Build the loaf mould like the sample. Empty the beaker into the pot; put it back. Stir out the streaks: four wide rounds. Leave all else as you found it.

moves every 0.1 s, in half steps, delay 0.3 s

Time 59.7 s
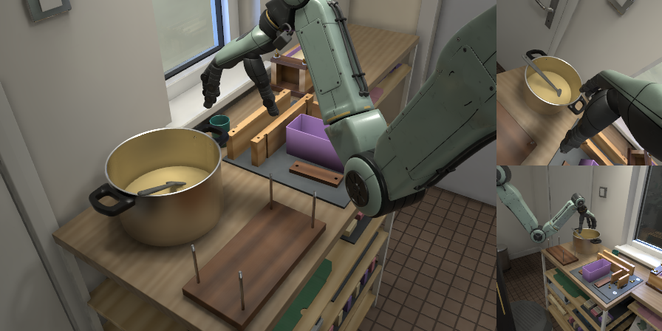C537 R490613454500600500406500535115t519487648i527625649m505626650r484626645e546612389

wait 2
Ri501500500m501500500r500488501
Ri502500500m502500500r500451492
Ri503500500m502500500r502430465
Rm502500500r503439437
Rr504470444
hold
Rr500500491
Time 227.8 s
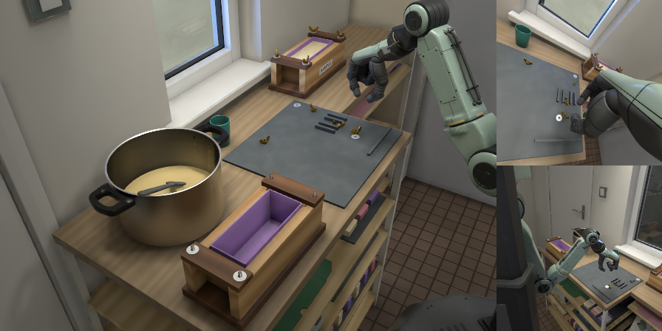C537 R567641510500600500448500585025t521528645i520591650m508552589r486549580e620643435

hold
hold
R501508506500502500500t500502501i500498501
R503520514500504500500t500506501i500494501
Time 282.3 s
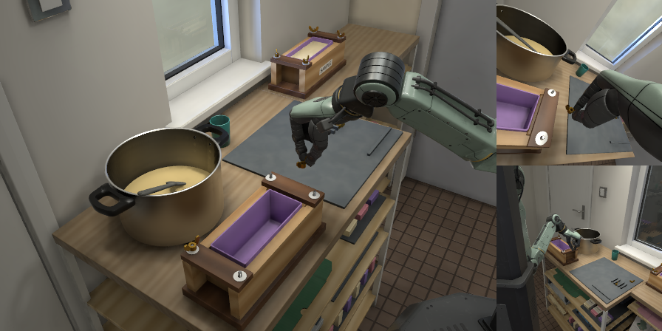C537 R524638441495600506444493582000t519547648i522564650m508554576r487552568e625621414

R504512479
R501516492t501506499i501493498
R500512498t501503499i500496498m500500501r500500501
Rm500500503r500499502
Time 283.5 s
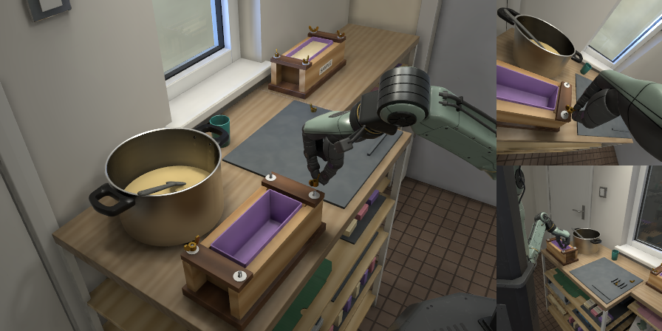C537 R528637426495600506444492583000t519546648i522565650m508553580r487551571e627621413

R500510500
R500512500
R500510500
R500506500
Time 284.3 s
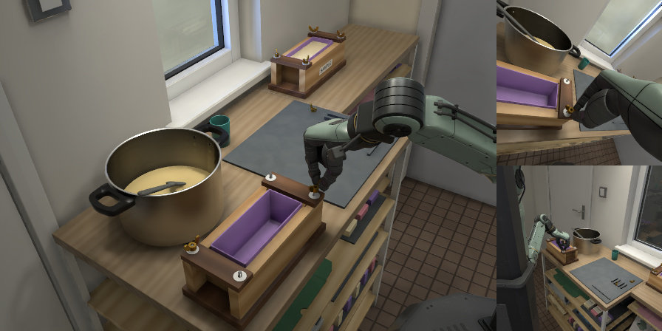C537 R528641426495600505451493587000t519546648i522565650m508553580r487551571e627621413

R498504500
hold
R500500500
hold
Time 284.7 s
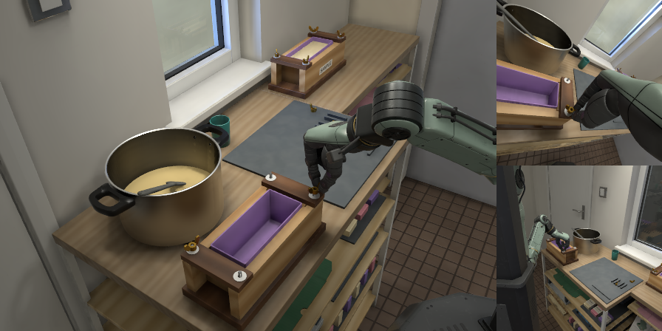C537 R528642426495600505452493588000t519546648i522565650m508553580r487551571e627621413

hold
R500502500
R500504500i500497499
R500504500t501501500i500499500
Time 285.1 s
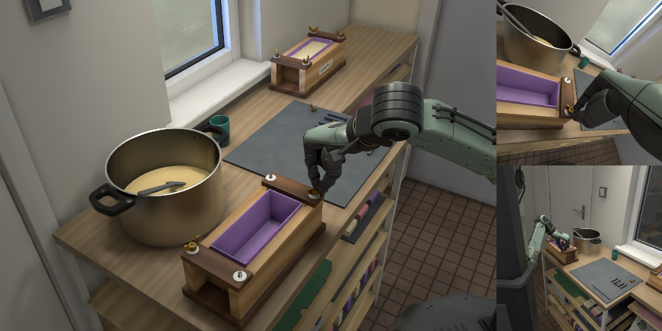C537 R528642426495600505452493588000t519546648i522565650m508553580r487551571e627621413

Rt500499500i500501500
hold
Rt500499500i500501500
Rt500499500i500501500
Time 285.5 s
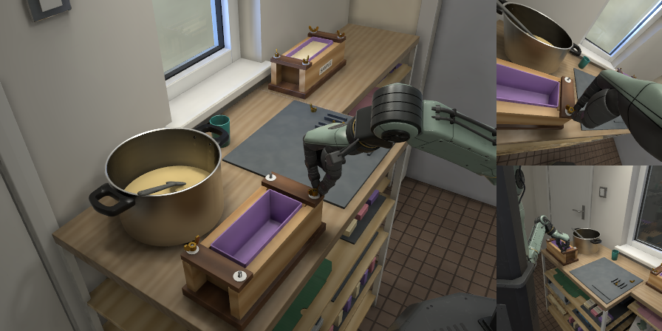C537 R528643426495600505452493588000t519546648i522565651m508553580r487551571e627621413

Rt500497500i500503500
Rt500493500i499507500m500500503r500499503
Rt500494500m500500506r500498505
Rt500497500i499505500m500500503r500499506
Rm500500503r500499505
Rm500500503r500500504
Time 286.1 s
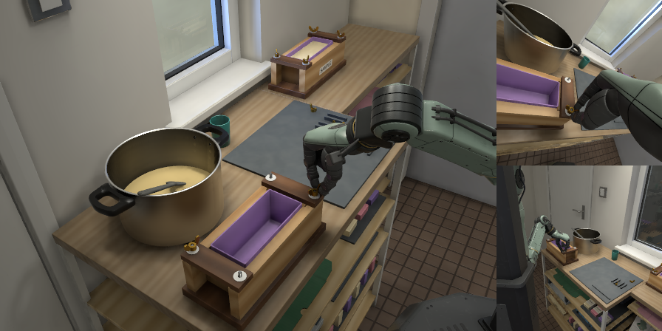C537 R528643426495600505452493588000t519542648i522569650m508553581r487550572e627621413

hold
Rm500500503r500500501
R500498500m500500502
R500486500m500500502
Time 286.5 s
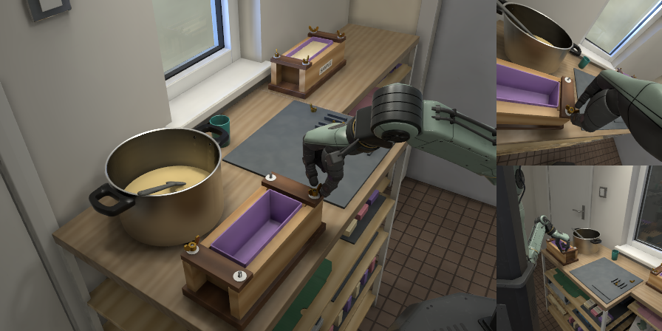C537 R528643426495600505452493588005t519539648i521574650m508553586r487549578e627621413

R500472502i500499499
R501456508500506500500
R505446517500512498500i500499500
R511460537500516498500
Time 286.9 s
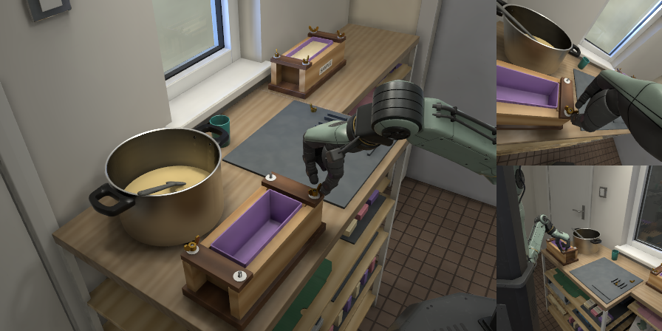C537 R528641426495600505452493588005t519539648i521574650m508552589r487549579e627621412

R517478558500520498500
R523492579500524498500
R527498593498528500500
R528500598500530500500
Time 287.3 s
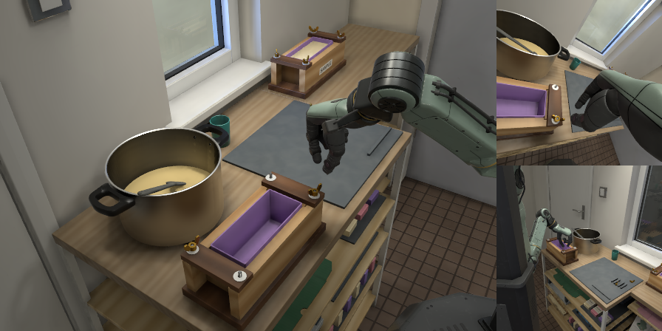C537 R530632432496600505461494592005t519539648i521573650m508553590r487549579e622621412

R529500600500530498500
R529500600500528498500
R529500600500528500500
R528500598502530500500
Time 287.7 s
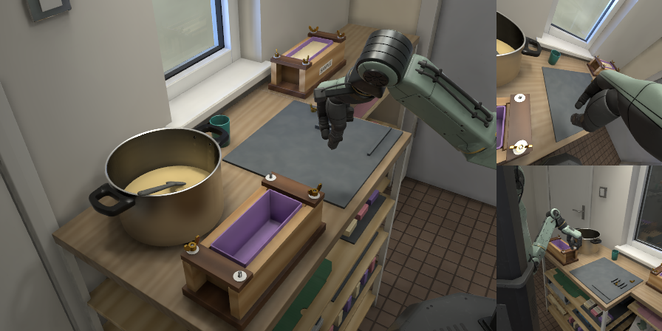C537 R536631452498600504481496598004t519539648i521572650m508553590r487549579e621621414

R531500600502530498500
R529504600500530498500
R528512598500530500500
R528522597502530500500
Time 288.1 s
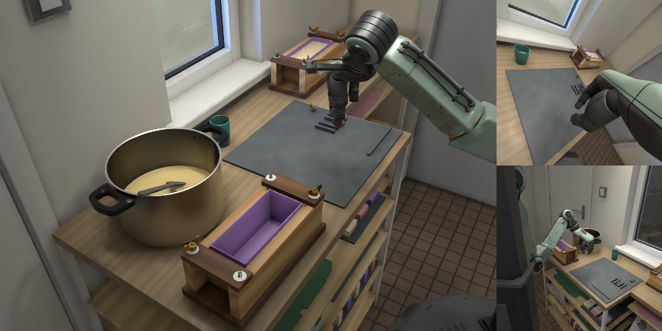C537 R543631474499600503503497600004t519539648i521572650m508553590r487549579e617620419

R528534595502530500500
R525544589500530500500
R524554585500530500500
R523560581500530500500
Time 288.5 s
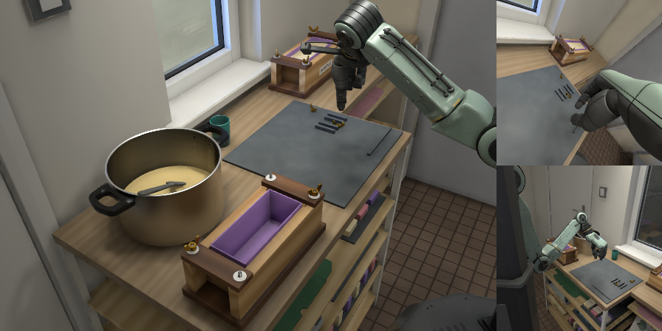C537 R549634493500600502523498597004t519539648i521572650m508553590r487549579e612619425

R522564577500528500500
R519558568502524500500
R514550554502520500500
R508538533502512502500
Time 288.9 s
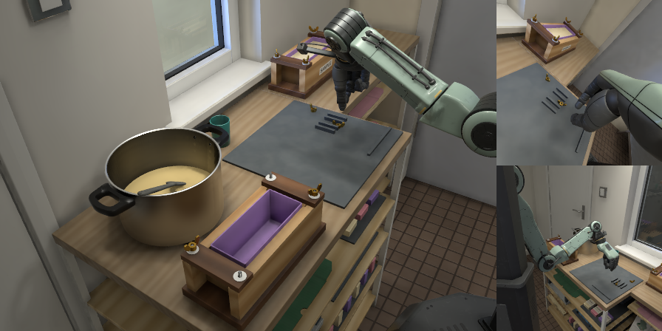C537 R555647514500600500547500588004t519539648i521572650m508553590r487549579e609617433

R505530515502506502500
R503524506
R500520502
R498512500500500500500
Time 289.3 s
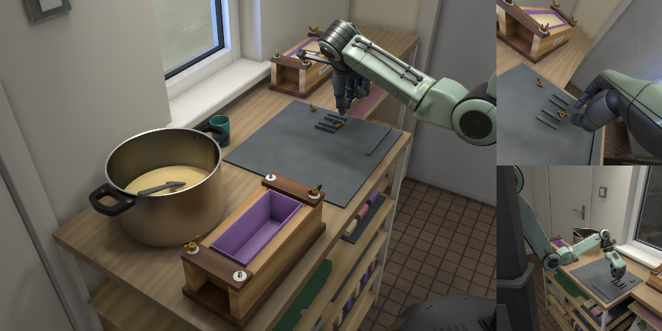C537 R558657524500600500557500582004t519539648i521572650m508553590r487549579e606615439

hold
hold
hold
hold
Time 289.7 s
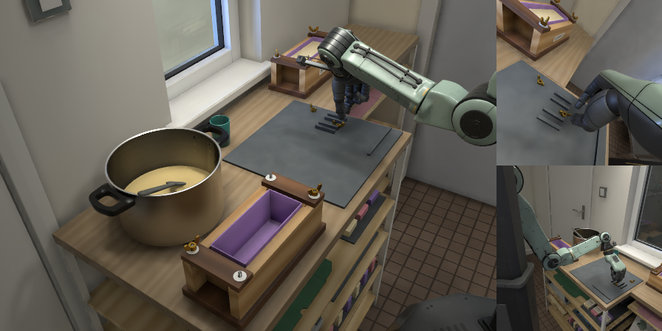C537 R558660525500600500558500582004t519539648i521572650m508553590r487549579e607615439

R502506500500504500500
R504514499500506500500
R504524499500506500500
R502532498500506500500
R502528498
R500520500
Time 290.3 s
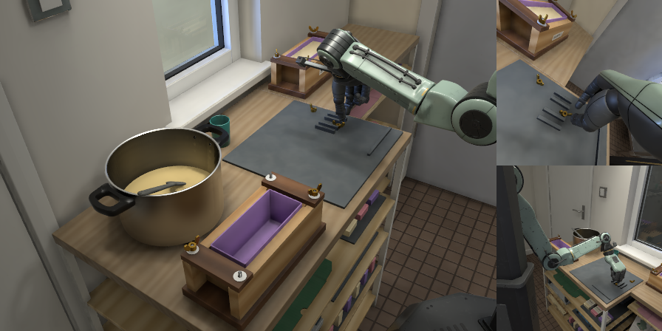C537 R559662525500600500560500580004t519539648i521572650m508553590r487549579e606615439

R500514500
R500510500
hold
hold
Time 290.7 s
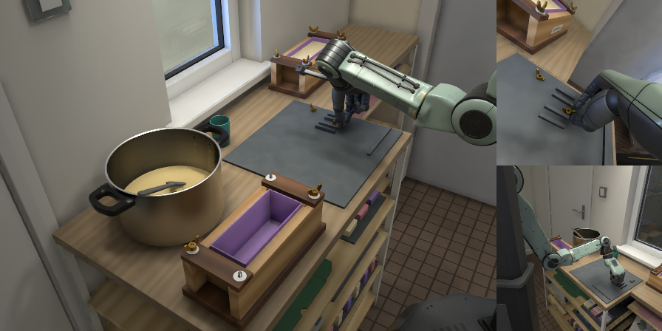C537 R559668524500600500562500579004t519539648i521572650m508553590r487549579e606615439

R500500500t500501500i500498500
Rt500504500i500495500
hold
Rt501504500i501494500
Rt501504500i501494500
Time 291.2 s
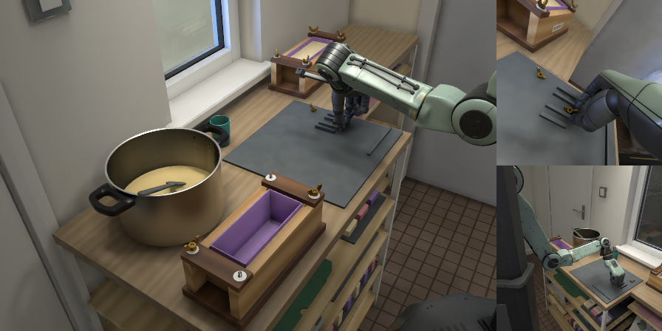C537 R559669524500600500562500579004t519539648i521572650m508553590r487549579e606615439

Rt500504500i501494500
Rt500504500
Rt500501500
Rt501504498i501494498m500500498r500500499
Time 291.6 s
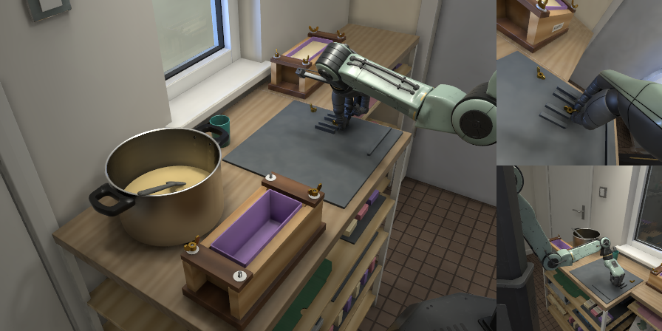C537 R559669525500600500562500579000t519544648i522566651m508553590r487549579e606615439

Rt501507497i501493497m500499496r500500496
Rt501505498i501497499
Ri500499499m500500496r500500496
Rm500500496r500500497
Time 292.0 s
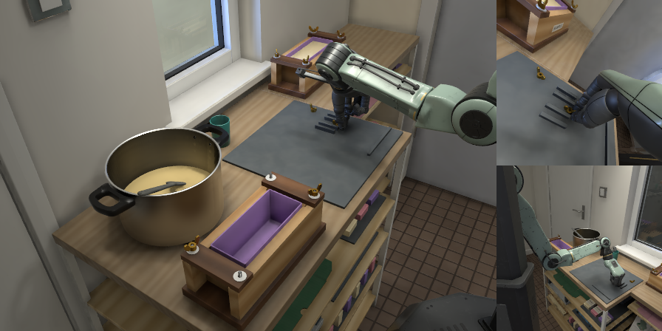C537 R559669525500600500562500579000t519544649i523563650m508553589r487549579e607615439

Rr500501497
Rm500501497
hold
R500498500
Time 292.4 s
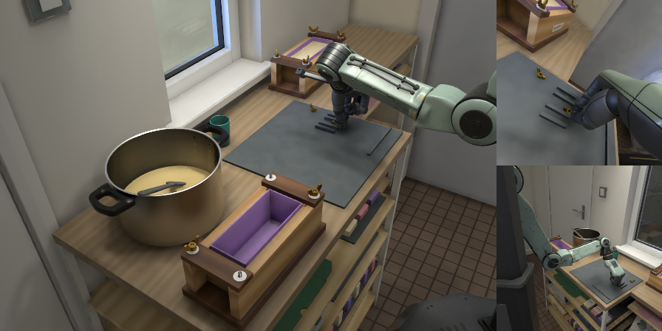C537 R559669525500600500562500579000t519543649i523560650m508552584r487549574e606615439

R500486500
R499474496
R491466483500496500500
R479464465502488500500
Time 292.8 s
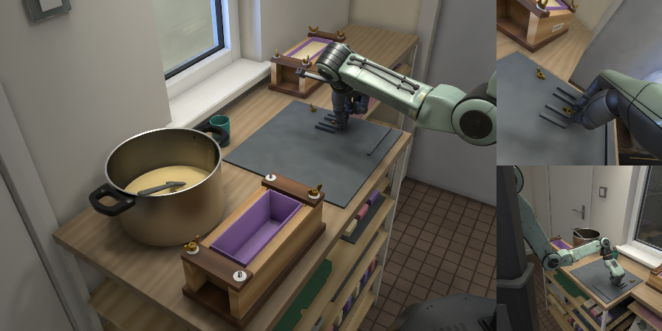C537 R559669524500600500562500579000t519543649i523560650m508553581r487550572e606615439

R464464439502480500500
R453468421502474500500t501508498m500500499r500500499
R449470414502470500500t501510497i500498499m500500498r500501498
R447468412502470500500t502511497m500500497r500501497
